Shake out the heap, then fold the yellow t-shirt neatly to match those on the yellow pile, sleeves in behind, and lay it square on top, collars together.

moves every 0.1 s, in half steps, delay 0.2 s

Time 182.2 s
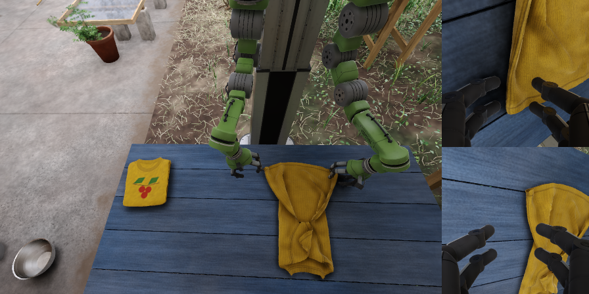C556 R514699355537593504592463512052t518466647i518534647m482534647r482466646e508652426 L613729358462591518418458538039t519528646i518473647m482472647r482527647e621666422

hold
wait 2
L498498502t500495500i500505500m500505500r500495500
L496500502
L494502503i500505500m500505500r500495500
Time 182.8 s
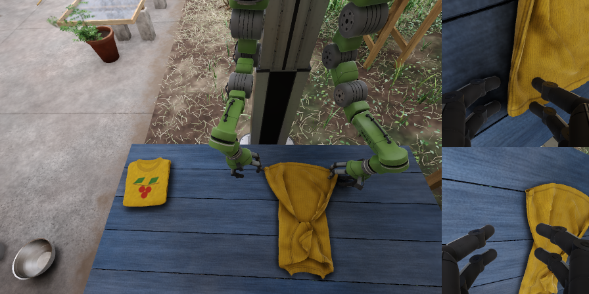C556 R514699355537593504592463512052t518466647i518534647m482534647r482466646e508652426 L613730358462591518418458538039t519528646i518473647m482472647r482527647e621666422

L496502504t500496500i500505500m500505500r500495500
L496500504t500496500i500505500m500505500r500495500
L496500504t500496500i500505500m500505500r500495500
L496502504t500496500i500505500m500505500r500495500
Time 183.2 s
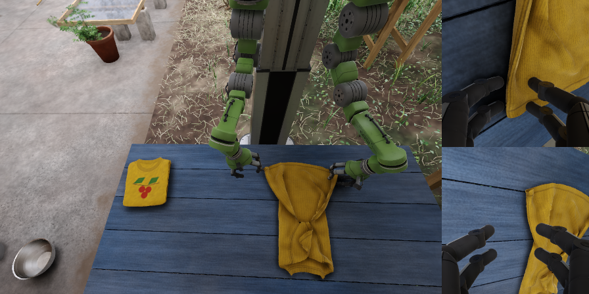C556 R514699354537593504592463512052t518466647i518534647m482534647r482466646e508652426 L612731358462591518418458538027t519522646i518479647m482478647r482521647e620666423

L496502502t500496500i500505500m500505500r500495500
L496502502t500496500i500505500m500505500r500495500
L496500504t500496500i500506500m500505500r500495500
L496500504t500496500i500506500m500505500r500495500
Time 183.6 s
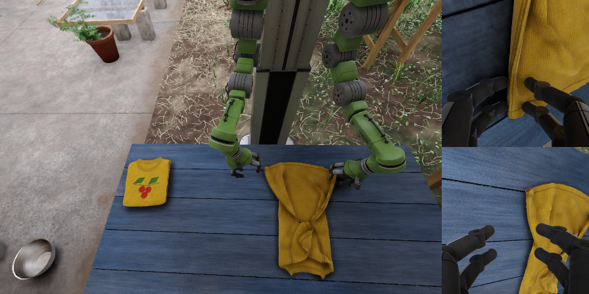C556 R514699355537593504592463512052t518466647i518534647m482534647r482466646e508652426 L611731358462591518418458538017t519517646i518484647m482484647r482516647e620667423

L496502502t500496500i500506500m500505500r500495500
L496502502t500496500i500506500m500505500r500495500
L496500504t500496501i500506500m500505500r500494500
Lt500496501i500506500m500505500r500494500
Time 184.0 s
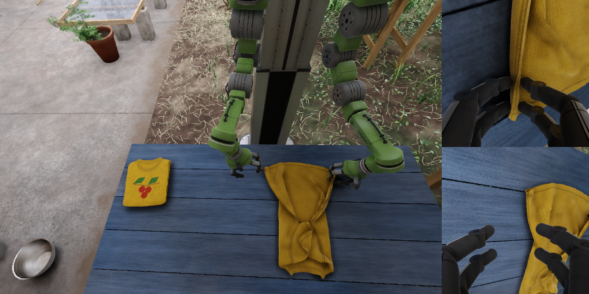C556 R514699355537593504592463512052t518466647i518534647m482534647r482466646e508652426 L610732359462591518418458538005t519512646i518491647m482489647r482510647e620667423

Lt500495500i500506500m500506500r500494500
Lt500493499i500507499m500507499r500493499
Lt500492498m500509498r500492498
Lt500491496i500513494m500512494r500487494
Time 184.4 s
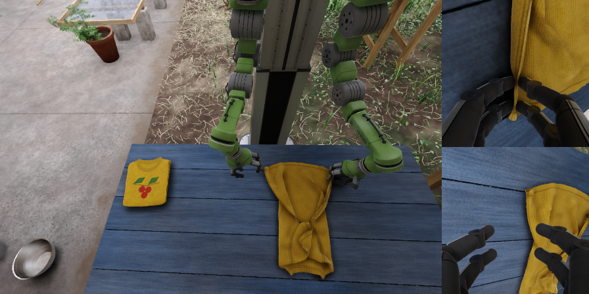C556 R514699355537593504592463512052t518466647i518534647m482534647r482466646e508652426 L610732359462591518418458538000t519509648i518493649m482492649r482508649e620667424

Lt500480490i500528484m500527485r500472485
Lt500472483i500540472m500539473r500460473
Lt500469481i500543469m500542470r500458470
hold
L498496502500500498500
L496492504498498496500
L495486507495496492500
L493482509495496489500
L491478511496494486500r500458470
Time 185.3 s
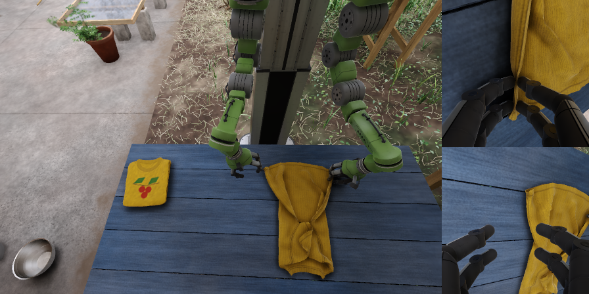C556 R514699354537593504592463511052t518466647i518534647m482534647r482466646e508652426 L609731359464592516416460538000t519509648i518493649m482492648r482507648e619667426

L489476511496494486500
L489476511494494487500
L487478511494494487500
L485484510494494485500
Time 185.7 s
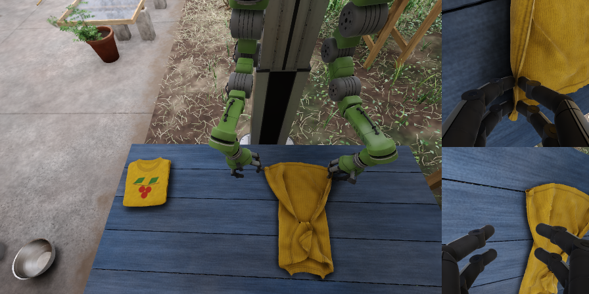C556 R514699355537593504592463512052t518466647i518534647m482534647r482466646e508652426 L608726361473596511411470535000t519509648i518493649m482492648r482507648e616666432

L483488510494492485500
L483490512496492486500
L483488512496494486500
L481490510496494484500
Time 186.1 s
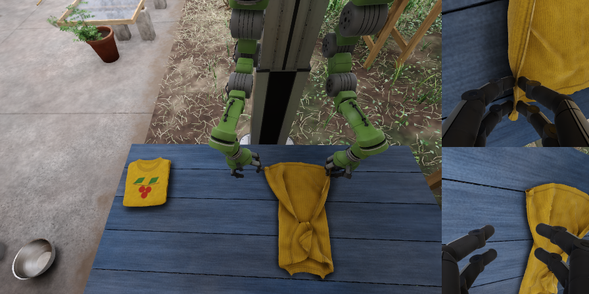C556 R514699355537593504592463512052t518466647i518534647m482534647r482466646e508652426 L604723363483598506407482531000t519509648i518493649m482492648r482507648e614666437

L481490510494492485500
L481490510494492485500
L481490510496492484500
L479496512496494484500
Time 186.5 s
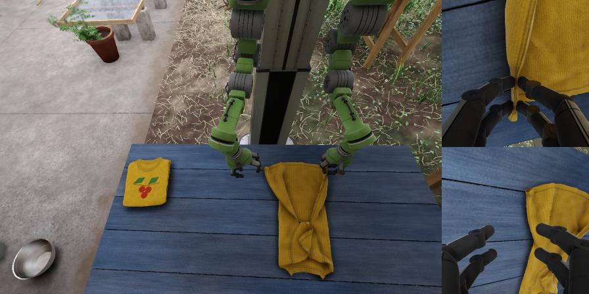C556 R514699355537593504592463512052t518466647i518534647m482534647r482466646e508652426 L601721365495600501404494526000t519509648i518493649m482492648r482507648e613665441

L477502511496494484500
L475506511496494484500
L475508511496494484500
L475508511496494484500
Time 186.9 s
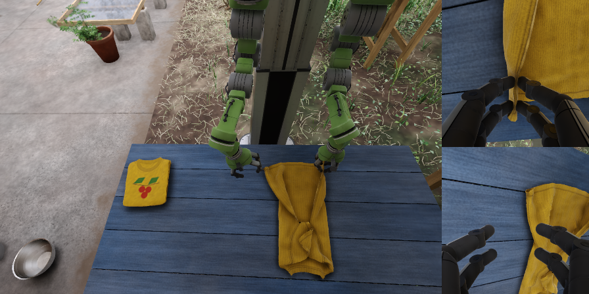C556 R514699355537593504592463512052t518466647i518534647m482534647r482466646e508652426 L596721367507600499403507521000t519509648i518493649m482492648r482507648e612665442

L477506511496494484500
L479510510496496486500
L481514508496496486500
L483518506498496486500
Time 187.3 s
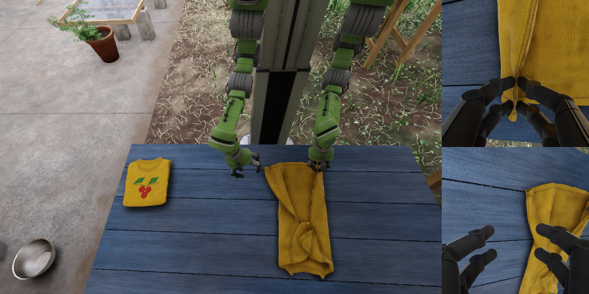C556 R514699355537593504592463512052t518466647i518534647m482534647r482466646e508652426 L591722369519598496403520517000t519508648i518493649m482492648r482507648e610665442

L485520506499496488500
L487518506499496490500
L489516507499496490500
L490512505499496494500
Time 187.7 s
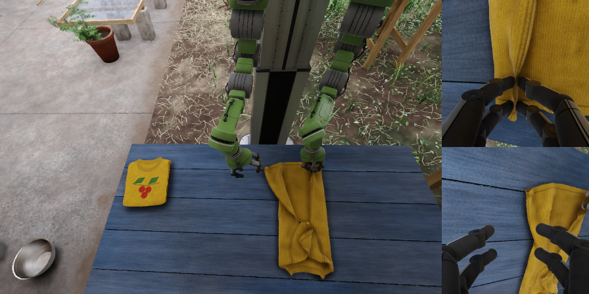C556 R514699355537593504592463512052t518466647i518534647m482534647r482466646e508652426 L588727370529596496405530513000t519508648i518493649m482492648r482507648e607666439

L492506503500498496500
L498504502
hold
hold
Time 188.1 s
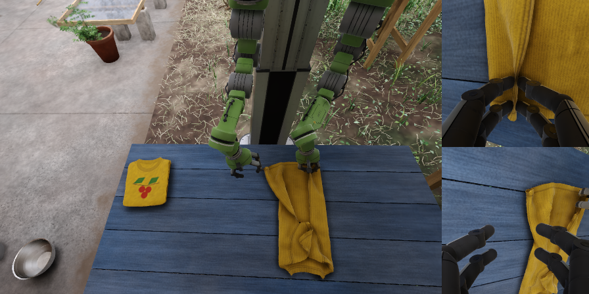C556 R514699355537593504592463512052t518466647i518534647m482534647r482466646e508652426 L586729370534594496407534511000t519508648i518493649m482492648r482507648e606666438

hold
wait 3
L502498504
hold
hold
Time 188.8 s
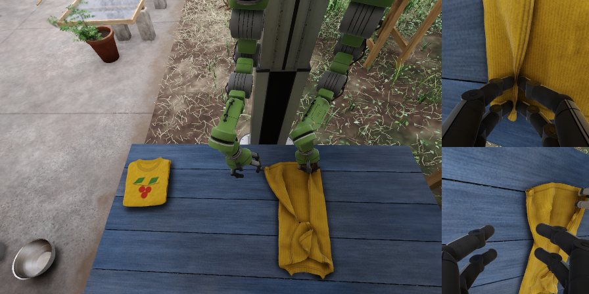C556 R514699355537593504592463511052t518466647i518534647m482534647r482466646e508652426 L586729371534594496407534511000t519508648i518493649m482492648r482507648e606666438

hold
hold
hold
hold
hold
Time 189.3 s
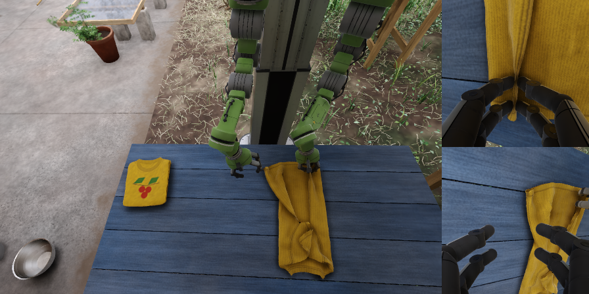C556 R514699355537593504592463512052t518466647i518534647m482534647r482466646e508652426 L586729371534594496407534511000t519508648i518493649m482492648r482507648e606666438

L498500502t500471482i500542470m500541471r500459471
L496498502498500502500t500481488i500530480m500529481r500472481
L496498502498500504500t500502496i500502494m500503494r500499494
L496498502500500504500t500517499i500482498m500483498r500519498
L496498500500500504500t500520500i500477499m500479499r500522499
L496498500500500504500t500519501i500476501m500477501r500523501
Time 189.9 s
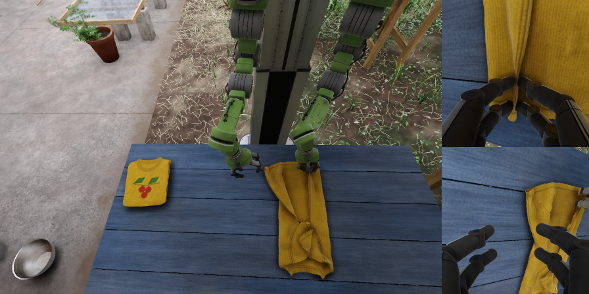C556 R514699355537593504592463512052t518466647i518534647m482534647r482466646e508652426 L585729371532595496406532511000t519510645i518493646m482492646r482508646e606666439

L496498502500500504500t500508500i500488500m500489500r500511500
L496498502500500504500t500501500i500497500m500497500r500503500
L496498502500500504500
L496498502500500504500
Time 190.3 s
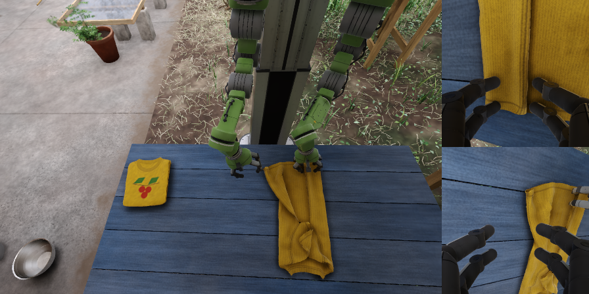C556 R514699355537593504592463512052t518466647i518534647m482534647r482466646e508652426 L584729371529595496405530511043t519530646i518471646m482471646r482529646e606666439

L498498502
hold
hold
L494494501500500504500
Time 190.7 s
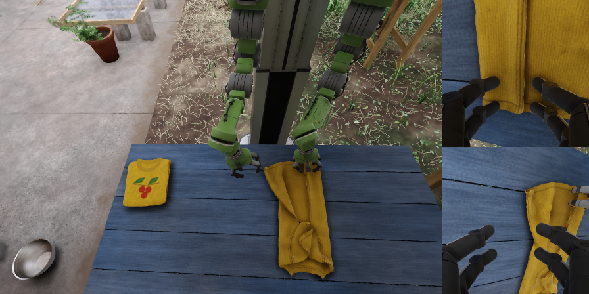C556 R514699355537593504592463512052t518466647i518534647m482534647r482466646e508652426 L583729371527596497405528511040t519528646i518472646m482472646r482528646e606666439

L488490501501500508500
L482484502501500512500
L480478502500500516500
L487468495498500516500
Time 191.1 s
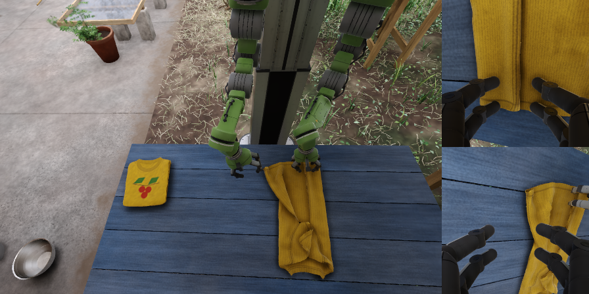C556 R514699355537593504592463512052t518466647i518534647m482534647r482466646e508652426 L580727371522597497403522512040t519528646i518472647m482472646r482528646e607665439

L499462490494500515500
L507458487492500515500
L511458487491500513500
L516460484491500509500
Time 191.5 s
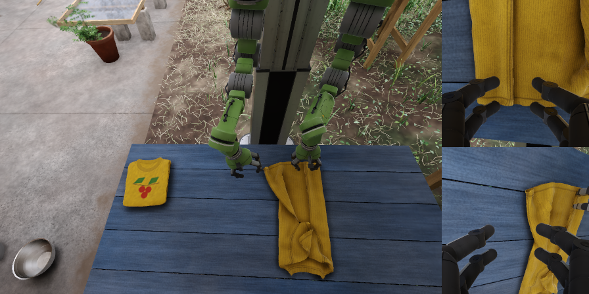C556 R514699355537593504592463512052t518466647i518534647m482534647r482466646e508652426 L579719369510599493401511511040t519528646i518472647m482472646r482528646e609663441

L522466481491500507500
L528470481490498505500
L532470480492498503500
L532470480492498501500
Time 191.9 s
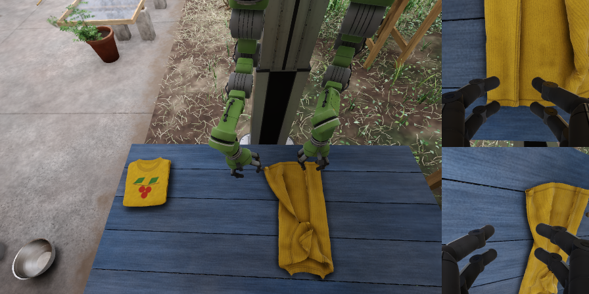C556 R514699355537593504592463511052t518466647i518534647m482534647r482466646e508652426 L583711364504599486401506510040t519528646i518472647m482472646r482528646e611662443

L530470481490498501500
L530470481490500501500
L530470481492500503500
L530470481492498503500
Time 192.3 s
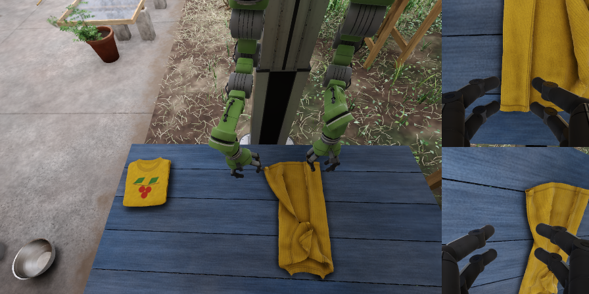C556 R514699355537593504592463512052t518466647i518534647m482534647r482466646e508652426 L590705359503598480401505509040t519528646i518472647m482472646r482528646e612662443

L532470480492498501500
L532470480490498501500
L530470481490498503500
L530472481492498503500
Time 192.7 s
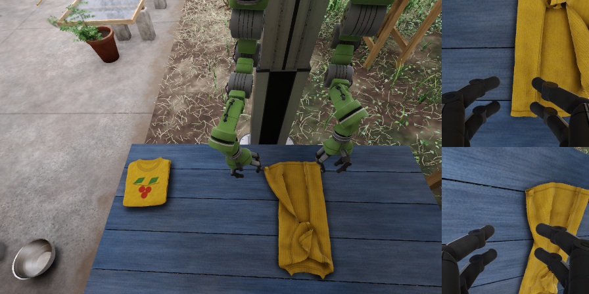C556 R514699355537593504592463511052t518466647i518534647m482534647r482466646e508652426 L596698354501597474400503507040t519528646i518472647m482472646r482528646e612661442

L530470481492498503500
L530470481490498501500
L528470481490498501500
L526474483492498503500
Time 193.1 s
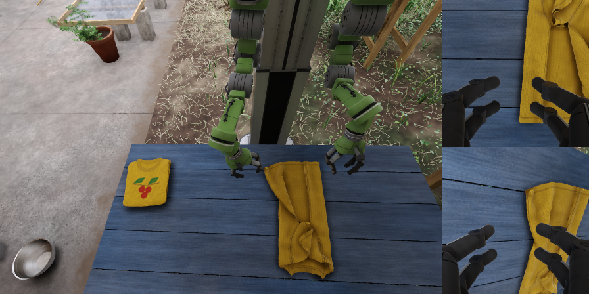C556 R514699355537593504592463512052t518466647i518534647m482534647r482466646e508652426 L603692349499595468400501506040t519528646i518472647m482472646r482528646e613660441

L525476485494500503500
L517482490494500501500
L511488495
L506494497
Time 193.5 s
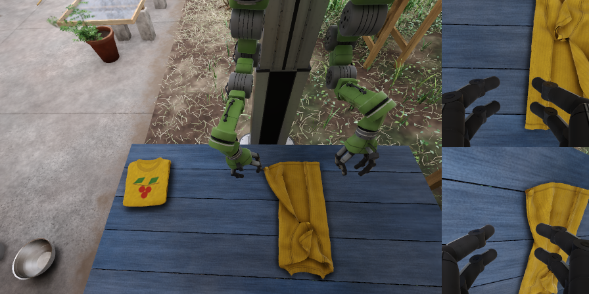C556 R514699355537593504592463512052t518466647i518534647m482534647r482466646e508652426 L608687345498593463400500505040t519528646i518472647m482472646r482528646e614659439

hold
hold
hold
R504502504t500504500i500495500m500496500r500504500
R509506505t500507499i500491499m500491499r500509499
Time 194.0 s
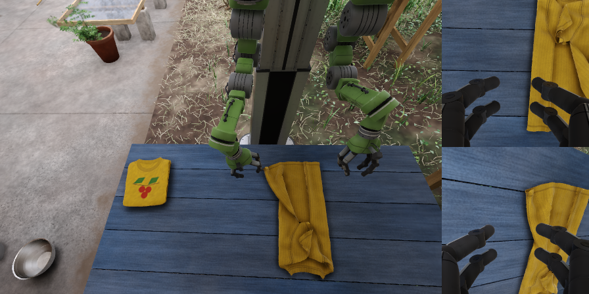C556 R514699355537593504592463512052t518466647i518534647m482534647r482466646e508652426 L608686345498593463400500505040t519528646i518472647m482472646r482528646e614659439

R511512507500498498500t500502500i500498500m500498500r500502500
R513516511t500505499i500494499m500494499r500506499
R517518512500498498500t500499500i500501500m500501500r500499500
R521520512
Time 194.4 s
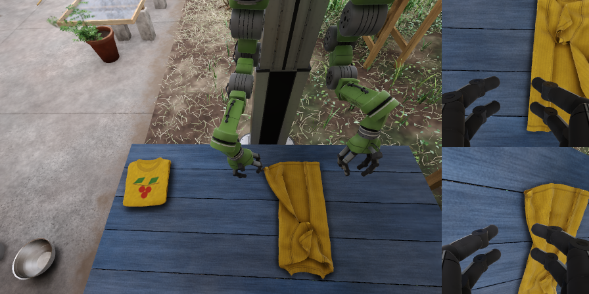C556 R516702356538592505592462512043t518470646i518529646m482529646r482471646e509654427 L608686345498593463400500505040t519528646i518472647m482472646r482528646e614659439

R521522512500498498500i500502501m500502501r500498501
R521522512
R519520512500498498500
R520522514
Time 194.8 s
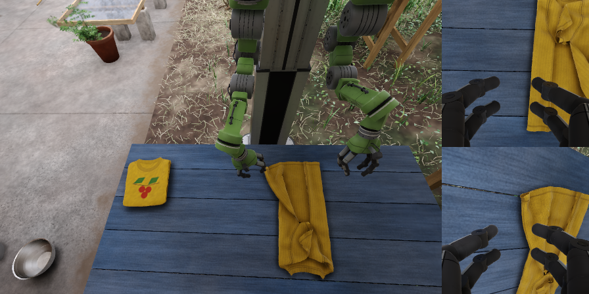C556 R521706358539592505591461514043t518470646i518530647m482529647r482470646e511657430 L608686345498593463400500505040t519528646i518472647m482472646r482528646e614659439

R521522512500498498500
R521522512
R521522512502496498500
R521522512
